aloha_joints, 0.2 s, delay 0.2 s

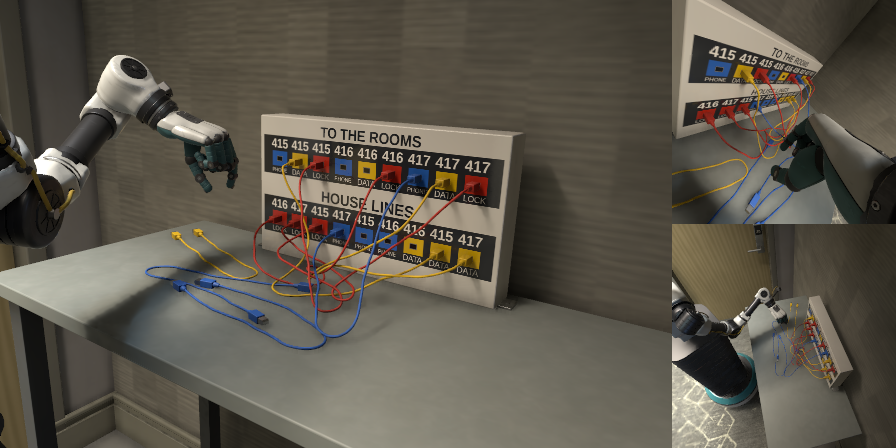R joints 26 -7 91 -59 -104 73, 477 -323 1033, 7 -22 -97, -2 -98 22, 14, tips 15 26 125, 15 67 126, 7 44 74, -10 40 66, -21 39 60. Torso joints 438. Base. Camera -453 -605 1219, 96 7 -26, 8 -100 3
[0.452, -0.120, 1.591, -1.026, -1.821, 1.267, 0.15, 0.015, 0.026, 0.125, 0.015, 0.067, 0.126, 0.007, 0.044, 0.074, -0.010, 0.040, 0.066, -0.021, 0.039, 0.060, 0.438, 0.000, 0.000, 0.000]

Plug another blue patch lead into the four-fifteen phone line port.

[0.470, -0.116, 1.548, -1.017, -1.814, 1.284, 0.16, 0.014, 0.025, 0.125, 0.015, 0.068, 0.126, 0.007, 0.044, 0.074, -0.010, 0.040, 0.066, -0.021, 0.040, 0.060, 0.438, -0.052, -0.007, 0.114]
